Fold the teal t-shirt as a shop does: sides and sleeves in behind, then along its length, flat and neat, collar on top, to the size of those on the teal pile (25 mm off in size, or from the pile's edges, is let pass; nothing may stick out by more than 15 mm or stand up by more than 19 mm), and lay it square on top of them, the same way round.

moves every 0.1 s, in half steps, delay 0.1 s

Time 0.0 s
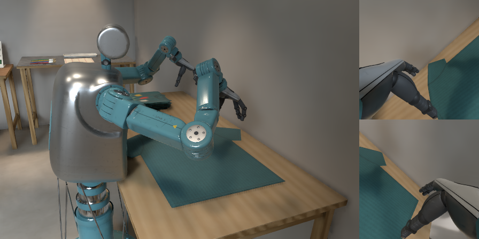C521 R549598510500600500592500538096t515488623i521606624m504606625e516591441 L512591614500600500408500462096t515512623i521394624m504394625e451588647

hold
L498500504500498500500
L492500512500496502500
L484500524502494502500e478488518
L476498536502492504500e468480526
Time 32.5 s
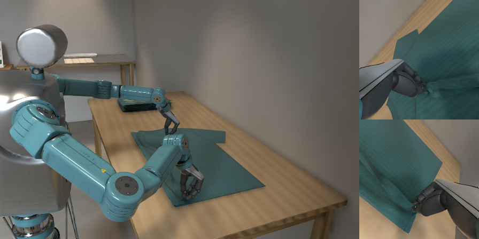C521 R511657468477597490589526537000t516539625i522552626m506551625e469609398 L490656596476597490411474463000t515462625i522451625m504452625e407597596

R506498504t499479500i500521500m498520500 L506498502t500521500i499475500m500474501
R508498504t499475500i500524499m498524501 L508498504t500525501i497474500m501476501
R510498504i500520499 L510500504t500521501i498479500m500484500
R510500504t500492500i500508500m499507500 L510500504t500508500i499492500m500494500
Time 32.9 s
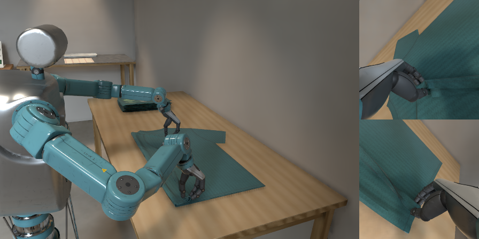C521 R512657469477597490589526537029t515525625i521569626m505569625e469609399 L491656597476597490411474463030t515475625i522431626m504430625e408597595

R508500504i500501500 L510500504
R508498504 L510498504t500499500i500501500
R510498504t500501500 L508498502
R510500504 L508500502
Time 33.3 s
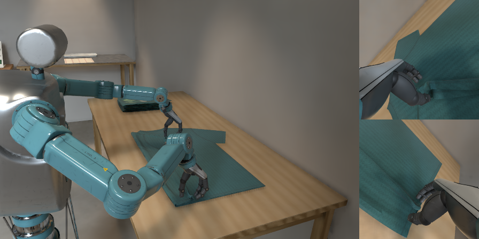C521 R514656469476597490589526537045t515517625i521577625m504577625e470609400 L493656598476597490411474463045t515483625i521423626m504424625e410596593

R508500504 L508500504
R506498502 L508498504
R506498502 L506498502
L504500502
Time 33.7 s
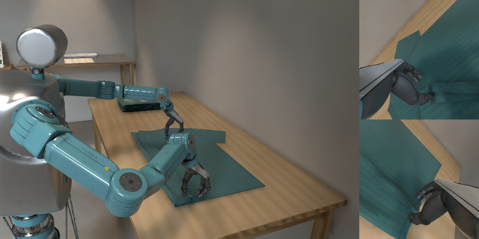C521 R516656470476597490589526537044t515517625i521576625m504576625e471609402 L495656598476597490411474463044t515482625i521424626m504424625e412596592

R502500502
L502500500
hold
hold
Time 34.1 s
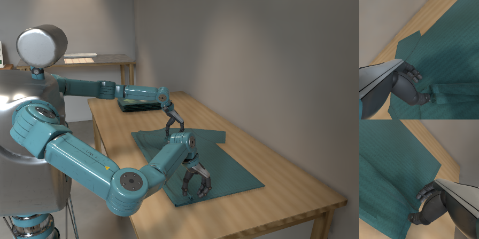C521 R516656470477597490589526537044t515517625i521576625m504576625e471609402 L496656599476597490411474463044t515482625i521424626m504424625e413596591

hold
R500500498502500498500 L494498494502500498500
R498500496504500494500 L486498486504500494500
R496498496504500488500 L476498478504500488500
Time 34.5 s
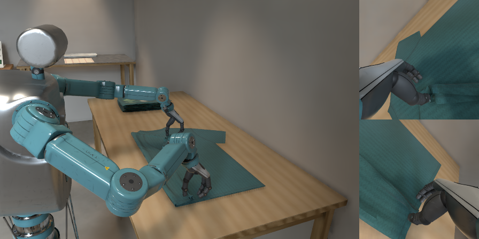C521 R516656470478597491590524537044t515517625i521576625m504576625e471609402 L495655598477597491410476463044t515482625i521424626m504424625e412596591

R494498496506500484500 L468496470504500486500
R494500496506502484500 L466496466506500484500e448502537
R496500494506500486500 L468494466506500484500
R496498496506500488500 L474496472504500488500
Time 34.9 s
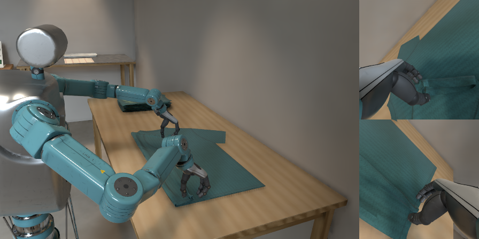C521 R516656470488599495592513537044t515517625i521576625m504576625e468610397 L489655592488599496408488462044t515482625i521424626m504424625e402597599

R496500498504500490500 L480500480502500492500
R498502498504500490500 L490504488504500492500
R500506498504500490500 L496508494504500490500
R500506498504500490500 L498510498504500490500
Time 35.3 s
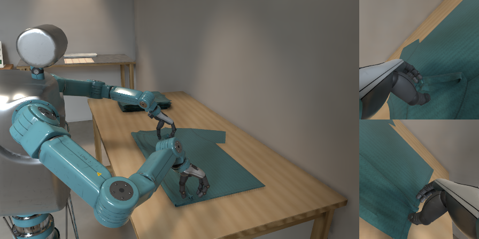C521 R515656469495600498592506538044t515517625i521576625m504576625e466610393 L486655588495600498408494462044t515482625i521424626m504424625e396598603

R500506500504500490500 L500512500504500490500
R500506500504500490500 L500512498504500490500
R500506500504500490500 L500512496502500490500
R500506500 L502506498502500494500
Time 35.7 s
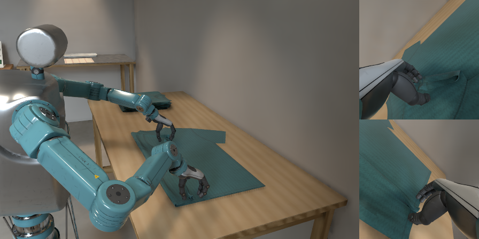C521 R516657469503600501593497538044t515517625i521576625m504576625e464611391 L486657588503600501408504462044t515482625i521424626m504424625e394601603

R504502502 L506504500
R510500504 L514502498
R514500506 L520500498
R516500506 L526498498
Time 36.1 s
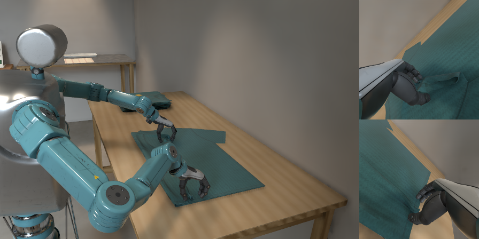C521 R517658470505600502592495538044t515517625i521576625m504576625e464612391 L488658587505600502408505462044t515482625i521424626m504424625e394602603

R518500506 L528500498
R518500508 L530500496
R518500508 L530500496
R520500508 L532498496
